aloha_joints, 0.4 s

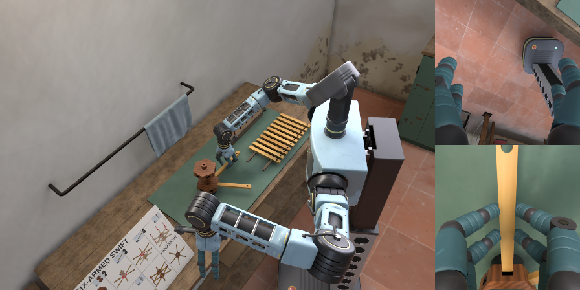R joints 67 45 -94 83 76 -68 -109, 494 -242 68, -1 0 -100, -87 49 1, 11, tips 19 -14 130, 19 13 130, -19 13 130, -19 -14 130. L joints 2 121 14 98 -57 99 -76, 390 419 482, 0 0 -100, 0 -100 0, 112, tips 19 66 131, 19 -66 131, -19 -66 131, -19 66 131. Torso joints 787. Base. Camera 199 839 1404, 20 -65 -73, -98 -17 -11
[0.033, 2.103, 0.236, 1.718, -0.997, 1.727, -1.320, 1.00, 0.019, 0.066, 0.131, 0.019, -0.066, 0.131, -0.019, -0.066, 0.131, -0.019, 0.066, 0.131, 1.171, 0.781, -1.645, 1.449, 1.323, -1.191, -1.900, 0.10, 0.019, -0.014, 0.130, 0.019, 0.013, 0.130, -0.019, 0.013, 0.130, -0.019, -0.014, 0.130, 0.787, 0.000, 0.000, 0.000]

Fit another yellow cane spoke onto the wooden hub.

[0.033, 2.103, 0.236, 1.718, -0.998, 1.727, -1.320, 1.00, 0.019, 0.066, 0.131, 0.019, -0.066, 0.131, -0.019, -0.066, 0.131, -0.019, 0.066, 0.131, 1.173, 0.706, -1.632, 1.379, 1.340, -1.206, -1.908, 0.00, 0.019, 0.008, 0.119, 0.019, -0.019, 0.109, -0.019, -0.020, 0.109, -0.019, 0.019, 0.109, 0.787, 0.000, 0.000, 0.000]
